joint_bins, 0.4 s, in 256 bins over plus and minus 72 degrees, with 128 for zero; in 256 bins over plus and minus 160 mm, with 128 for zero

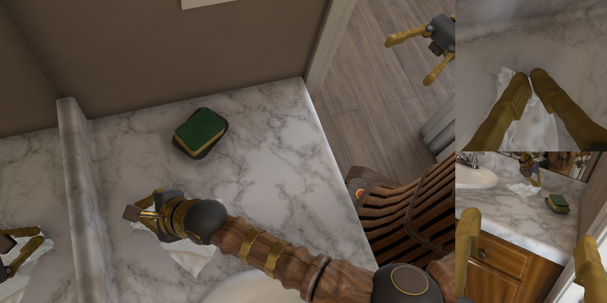R joints 113 45 43 146 133 -43 -49, 351 -9 141, 45 89 -8, 89 -45 -1, 100. L joints 106 55 50 63 102 27 55, 669 518 33, 69 5 -72, 54 -71 46, 2. Torso joints 344. Camera 422 655 841, 19 -38 -91, -86 -50 3

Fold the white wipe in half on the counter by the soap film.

128 128 128 128 128 128 128 255 128 128 128 128 128 128 128 15 128
